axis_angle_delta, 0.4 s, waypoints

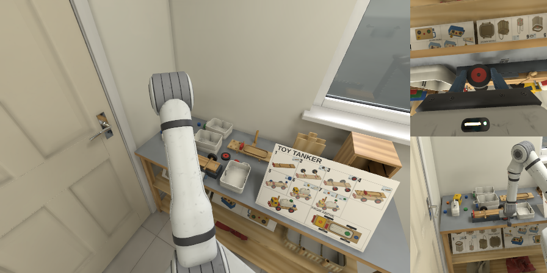R 366 -353 810, 11 -63 -77, 99 17 0, 56. Base. Head -51 39. Camera -22 83 1534, 49 -60 -63, -78 -63 0

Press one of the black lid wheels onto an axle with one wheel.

position: 0.1 -0.7 -0.1; gripper: 4.6
base: 0.0 0.0 0.0
